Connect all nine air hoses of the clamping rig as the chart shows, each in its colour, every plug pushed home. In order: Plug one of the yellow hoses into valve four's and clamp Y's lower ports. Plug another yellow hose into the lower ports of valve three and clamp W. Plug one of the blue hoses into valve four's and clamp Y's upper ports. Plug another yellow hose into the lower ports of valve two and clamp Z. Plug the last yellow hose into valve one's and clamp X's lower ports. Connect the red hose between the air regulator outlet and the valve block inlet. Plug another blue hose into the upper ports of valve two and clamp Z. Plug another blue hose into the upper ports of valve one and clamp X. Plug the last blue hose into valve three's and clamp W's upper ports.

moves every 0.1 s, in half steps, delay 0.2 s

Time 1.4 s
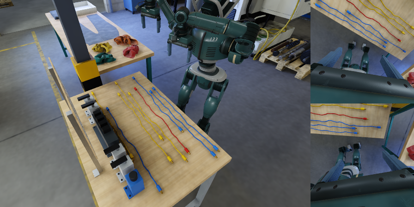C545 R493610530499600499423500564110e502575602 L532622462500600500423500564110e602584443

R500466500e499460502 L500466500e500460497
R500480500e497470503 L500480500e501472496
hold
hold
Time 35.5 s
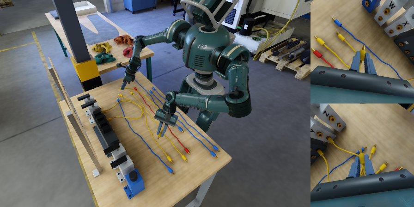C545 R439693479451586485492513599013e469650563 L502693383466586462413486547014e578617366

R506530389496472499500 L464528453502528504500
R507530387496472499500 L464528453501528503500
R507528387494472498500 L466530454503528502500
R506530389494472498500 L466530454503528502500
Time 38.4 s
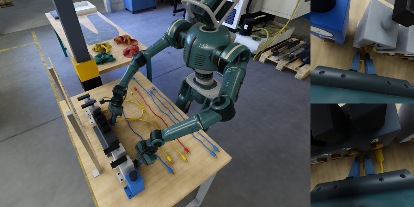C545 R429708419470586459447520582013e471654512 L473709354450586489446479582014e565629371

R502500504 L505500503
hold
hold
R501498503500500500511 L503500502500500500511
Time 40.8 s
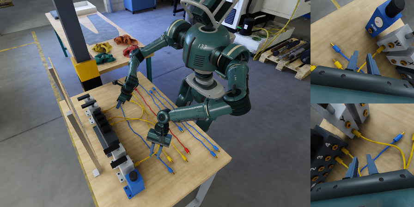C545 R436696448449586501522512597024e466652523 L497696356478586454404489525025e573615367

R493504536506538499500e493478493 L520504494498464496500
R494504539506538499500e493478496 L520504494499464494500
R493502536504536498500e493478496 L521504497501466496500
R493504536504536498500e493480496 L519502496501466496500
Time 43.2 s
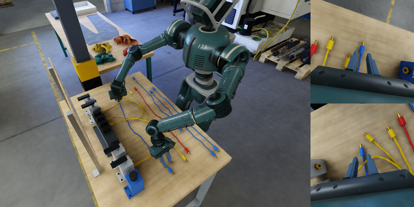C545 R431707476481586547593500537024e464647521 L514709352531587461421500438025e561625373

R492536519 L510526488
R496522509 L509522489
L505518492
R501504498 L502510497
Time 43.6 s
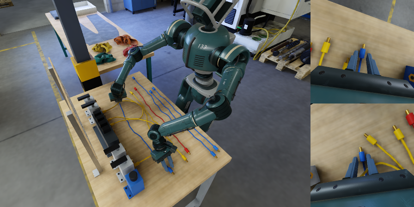C545 R430714479482587547593500537024e465649522 L516714349531587461422500438025e562627373

hold
L500500500
R500498500500500500475 L500500500500500500476
hold
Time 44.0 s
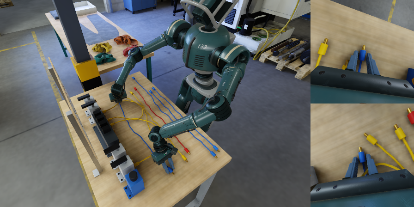C545 R430715479481587547593500537024e465650522 L516716349531587461422500438025e562629373

hold
hold
hold
hold
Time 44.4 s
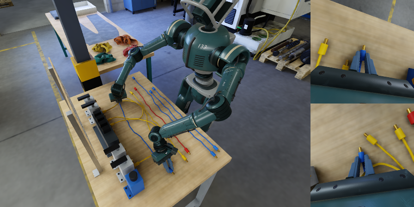C545 R430715479481587547593500537013e465649522 L516716349531587461422500438014e562629373

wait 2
R505486503500498500500 L505486503499502502500
R513470509499494502500 L511470509499506502500
R530450517498490503500 L525450516499510502500
R545440527498486503500 L542440527498512503500
R561444538498482503500e481454569 L560444540497516505500
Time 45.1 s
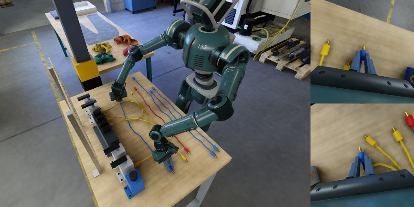C545 R431712480480587546592501539013e464648525 L517713350529587460420499440014e564626371

R575456549497480505500e482440567 L574456548497520505500
R587468557498478503500e490446570 L581466551497522505500e591480478
R590472559498476503500e499466567 L584470555497522505500e598496483
R582474554497476505500e503476557 L574472556497522505500
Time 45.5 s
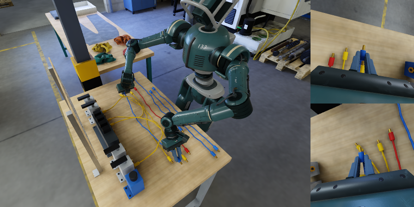C545 R443701487471587540586506550013e461640539 L528702358521587455414495450014e579617366

R568476542496474507500e502470544 L554474552497524508500
R539478521494472506500e502470530 L514476552497528508500
R509478497494468506500 L472478553497530508500
R481480478492466504500 L433480551499532509500
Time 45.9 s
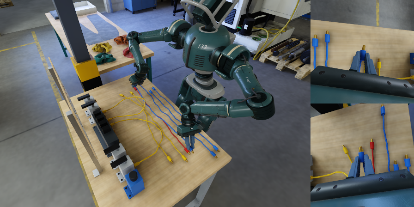C545 R459695498460586531575511565013e461633551 L543696369508586450407489466014e597616363

R467480466491462506500 L411480552500534512500
R463480461488462507500 L405480553500534512500
R463480461488464507500 L405478553500536512500
R463480461489462505500 L404478554501536513500
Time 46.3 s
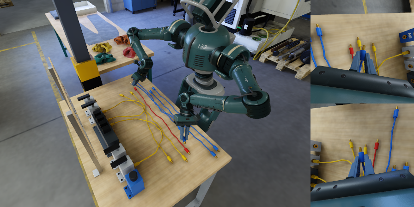C545 R458691495450585516556518581013e461629556 L532691380490585449402482488014e589615364

R466480461488462504500 L407480554501534513500e444488516
R465478458488462504500 L406482555501536513500e445488519
R466482461488464504500 L406482555504534512500e448492521
R466490461487466501500 L406490555505532511500e447500523
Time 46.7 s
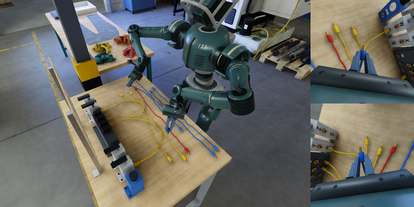C545 R450687486446584494531526591013e463626561 L512687391471584454404473513014e576613367

R464500460487468501500 L402500558505532511500e442506526
R466512461488470500500 L403510560503530509500
R467518459490470501500 L403516560503530509500
R465518458488470500500 L402520562505530511500
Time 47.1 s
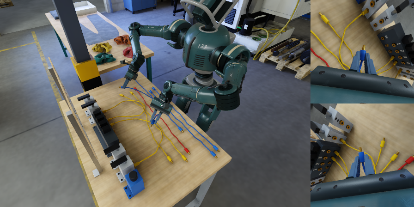C545 R443684478448581474507534594013e464624565 L492685403454582465413466534014e564612372

R468518457489470498500 L402520562506528509500
R467518459489470498500 L402518562506528509500
R467520459489470498500 L402518562506528509500
R466520461489470498500 L404520562507528507500
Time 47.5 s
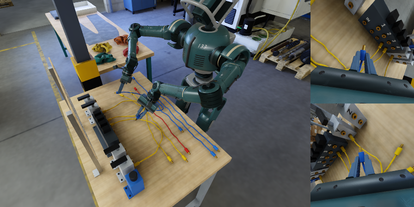C545 R435689468458579456484541590013e464626564 L468689417442579480425459552014e548619382

R467518459489470498500 L406520560507528507500
R466518461491472496500 L407520554507528507500
R463518461492474497500 L411520544507526507500
R458516463493478500500 L425520523507522504500
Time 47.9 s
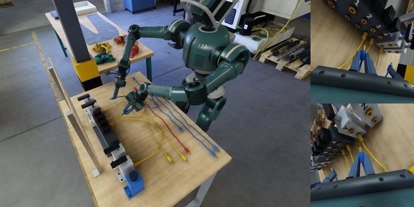C545 R428692460469577444468547582013e463627561 L450692429436577494438453563014e540623390

R458518465494482498500 L438518500504518505500
R467514474497486498500 L456516488502512504500
R478510483498492499500 L474512485502506501500
R488504492499496502500 L489506491502502501500
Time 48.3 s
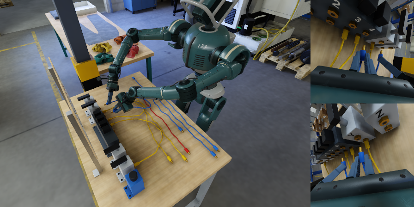C545 R419697452482574435456553573013e460632550 L432696434433574509452448571014e533630402

hold
hold
hold
R496500499 L489502491500498500500
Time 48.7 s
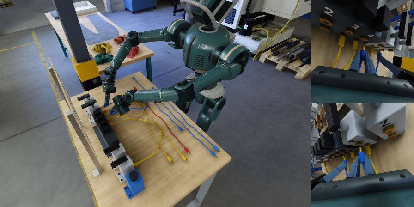C545 R417698450483573434453553571013e460633549 L430698433433573511454447571014e532631402

R493498496499500502500 L480504482
R488498492 L476504482500498500500
R483500486 L478502483
R477500485 L478500486
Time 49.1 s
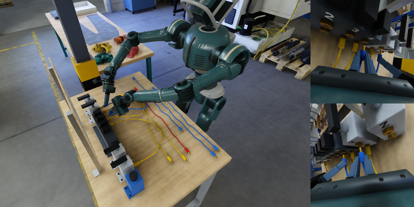C545 R416697450483573434453553571013e460633548 L428698431433573511453447571014e532633404

R472500484 L473502480
R470500483 L471502479
R470500483 L471502479
hold
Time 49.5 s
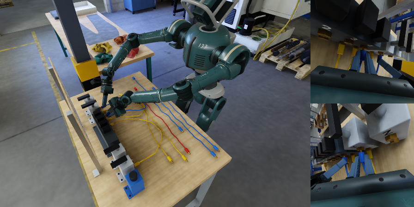C545 R414697448484574434453553571013e460635544 L425698429433574511453447570014e530635408

L481502485
R489500495 L489502491
R497500501 L498502496
R502500504 L503502499
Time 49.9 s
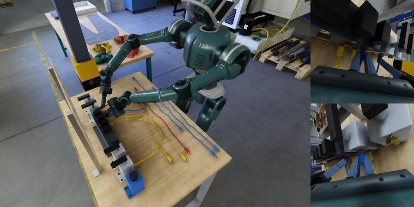C545 R412697447485574435453553571013e460636542 L423698428434574512453447571014e530637410

R504500505 L504502501
R504498505 L504502501
R504498505
hold
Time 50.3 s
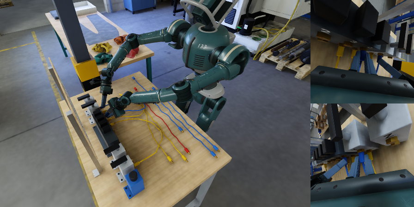C545 R413697447483573434453553570013e460635545 L424698428432573511454446570014e530635407

hold
R504498505500498500511 L504500501498500499511
R502498504 L503500499
R499498502500500500500
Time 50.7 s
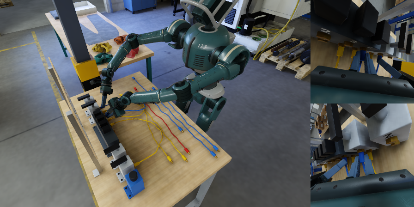C545 R413698447483573434453553570014e460635545 L424698428432573511454446571014e530635407

R498500499 L499498497
R503492509 L508490498
R511478524502502501500 L523478498500498500500
R517468535503506502500 L544468495498492499500e515442455
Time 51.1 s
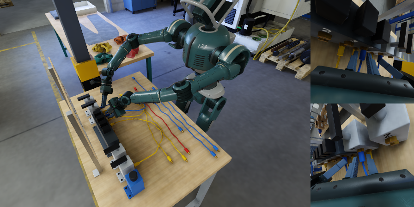C545 R413697448483573434453553570024e460635545 L424698428432573510453447571025e530635407

R523464541503510502500 L557466490496484495500e521430454
R529472543508516503500 L565470485493476493500e518442462
R534480539512522503500e506454535 L568480485491468492500e520458473
R535488535512526503500e505462525 L566488479491464492500e517468478
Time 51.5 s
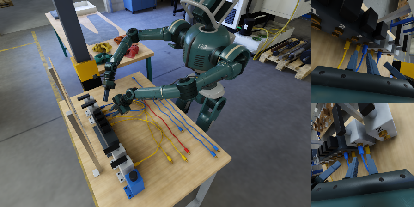C545 R417690456477575438457550575024e461627556 L436691426434575501445450567025e535622397

R531492533512526503500 L565492471492464490500e513470484
R522502531512526503500 L564500461492464490500
R517506528512528503500 L565506452493462488500
R515512529512528503500 L566510443493462488500
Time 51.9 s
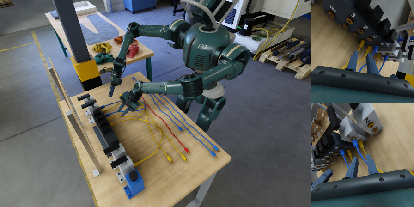C545 R423688463465578448469542585024e462622560 L448689421440578483428457555025e537617394

R515512529515526503500 L567512439494462487500
R515514529513526502500 L566514440494464487500
R516512527513526502500 L567514441494464487500
R516512527514528500500 L567514441497464486500
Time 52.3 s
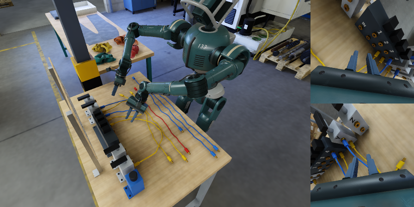C545 R427691470453581466488533594024e462623559 L464691408456582463411467532025e541614389

R516512527514526500500 L566512443497464486500
R516514530514526500500 L566512443497464486500e518492483
R518514531514526497500 L568512444499462487500
R517512528514526497500 L568512444500462486500
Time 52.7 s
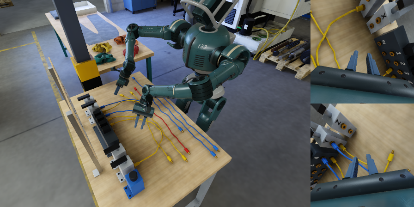C545 R430693475448584481504525597024e461623557 L476694398473584453404475512025e544614386

R517512528514528497500 L570514445500464486500
R519512529514526497500 L570512445502464487500
R517512528512526496500 L568512447503464488500
R520516528512526496500 L566516447504464486500
